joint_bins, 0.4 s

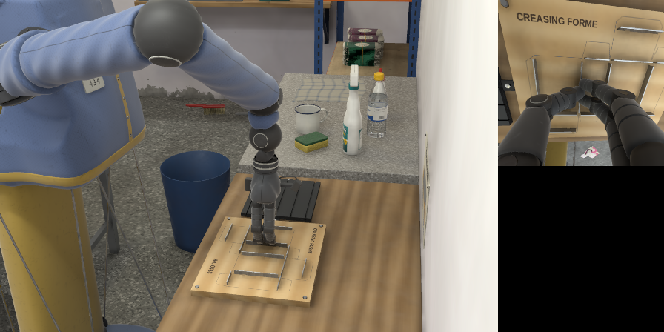R joints 112 21 -128 120 -59 3 -96, 623 -87 42, 1 -7 -100, 16 -98 7, 0, tips 0 -5 174, 15 5 176, -15 5 177. Torso joints 712. Base. Camera 1135 -1424 936, -34 83 -44, 93 36 -4

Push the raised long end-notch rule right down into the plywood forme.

145 138 133 134 125 143 125 248 128 61 131 128 195 130 128 197 130 129 128 128 128
